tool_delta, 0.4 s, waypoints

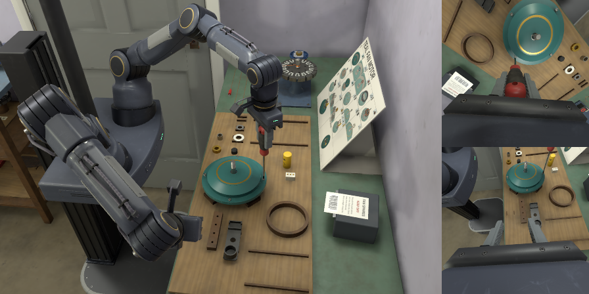R -129 746 594, 12 71 70, 99 0 -16, 50. L 74 756 880, 0 100 0, -44 0 90, 33. Base. Camera 958, -4 66 75, 100 6 0

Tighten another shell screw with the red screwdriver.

R500501500500500500500 L499499495500501546467 B500500500
